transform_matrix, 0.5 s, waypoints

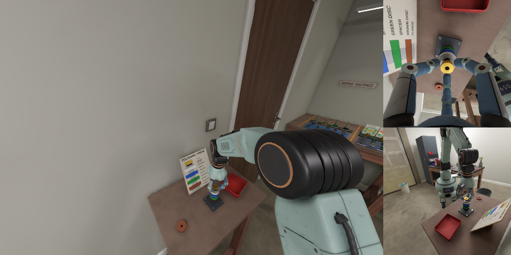R 509 51 128, 1 0 -100, -97 -25 -1, 33, tips 0 -25 146, 21 12 146, -21 12 146. Base. Camera 64 204 702, 89 -6 -45, -7 -100 0
matrix: 0.252 -0.968 0.007 0.509 -0.968 -0.252 0.002 0.051 0.000 -0.007 -1.000 0.128; gripper: 0.033; thumb: 0.000 -0.025 0.146; index: 0.021 0.012 0.146; middle: -0.021 0.012 0.146
base: 0.000 0.000 0.000

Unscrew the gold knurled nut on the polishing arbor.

matrix: 0.536 -0.844 0.006 0.509 -0.844 -0.536 0.004 0.051 0.000 -0.007 -1.000 0.127; gripper: 0.023; thumb: 0.000 -0.022 0.147; index: 0.017 0.010 0.147; middle: -0.014 0.009 0.146
